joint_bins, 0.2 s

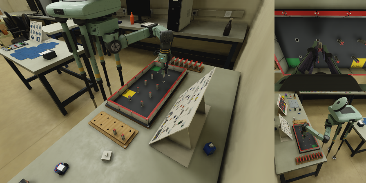R joints -63 97 78 115 79 97 127, 658 35 871, 0 0 -100, 0 -100 0, 11. Torso joints 594. Base. Camera 1001 -729 1382, -48 60 -64, 82 57 -7

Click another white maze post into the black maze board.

125 124 134 130 134 124 130 0 128 128 128 128
